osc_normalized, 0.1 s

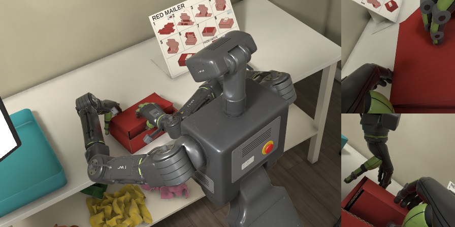R 474 37 106, 55 -2 -83, 83 -4 55, 36, tips 15 25 124, 21 76 126, 4 75 124, -12 78 122, -28 82 109. L 597 104 60, 0 0 -100, -44 90 0, 96, tips 15 9 124, 21 -106 124, 4 -104 125, -13 -104 122, -28 -100 105. Base. Camera -654 700 1391, 59 -41 -69, -64 -76 -9

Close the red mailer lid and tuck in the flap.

[-0.024, -0.001, -0.007, 0.003, 0.059, 0.033, 0.29, -0.003, -0.025, 0.004, 0.000, 0.026, -0.006, 0.000, 0.017, 0.001, 0.000, 0.017, 0.000, 0.000, 0.014, 0.000, 0.000, 0.002, 0.000, 0.000, 0.000, 0.000, -1.00, 0.000, 0.000, 0.000, -0.006, -0.005, -0.002, 0.000, 0.000, 0.000, 0.000, 0.000, 0.000, 0.000, 0.000, 0.000, 0.000, 0.000, 0.000]
